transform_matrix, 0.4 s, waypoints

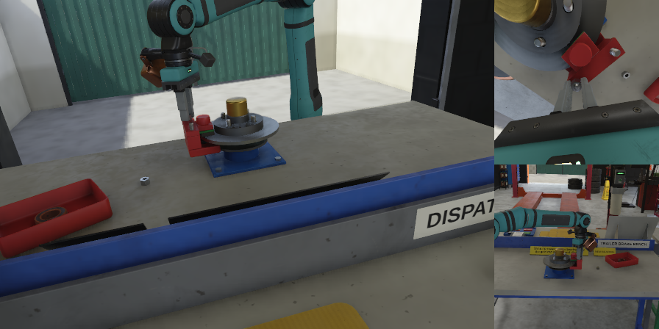R 325 -547 124, 0 0 -100, 73 -69 0, 18. Camera 1168 -785 371, -82 38 -42, 45 89 -8
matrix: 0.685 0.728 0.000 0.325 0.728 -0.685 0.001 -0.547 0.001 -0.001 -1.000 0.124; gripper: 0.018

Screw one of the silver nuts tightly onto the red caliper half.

matrix: 1.000 -0.008 0.000 0.325 -0.008 -1.000 0.002 -0.546 0.000 -0.002 -1.000 0.124; gripper: 0.000
